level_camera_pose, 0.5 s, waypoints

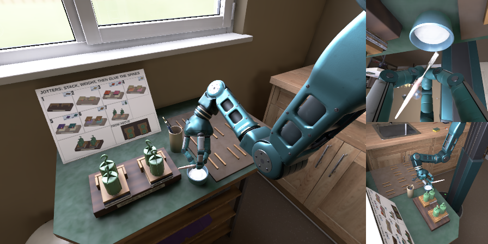R 38 457 396, -3 72 -69, 91 -26 -31, 1, tips 0 -14 152, 4 2 152, -6 4 152. Base. Camera 551, -1 59 81, 100 2 0
R510614349497572431591474469001t500500500i500500500m500500500 B500500500

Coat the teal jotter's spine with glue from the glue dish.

R510616349497572431591474469010t500516491i478488483m522488483
